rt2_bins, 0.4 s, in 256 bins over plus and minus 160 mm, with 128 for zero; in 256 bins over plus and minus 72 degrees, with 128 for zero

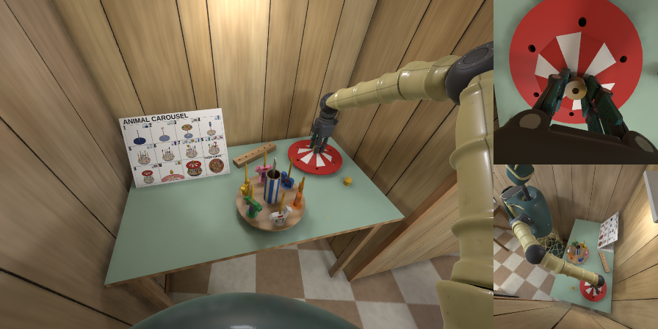R 919 -308 73, 0 1 -100, -97 -25 0, 31. Base. Head 3 43. Camera 134 3 675, 73 3 -68, 5 -100 0

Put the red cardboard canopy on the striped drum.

0 121 134 203 128 128 132 206 128 128 128 128 128
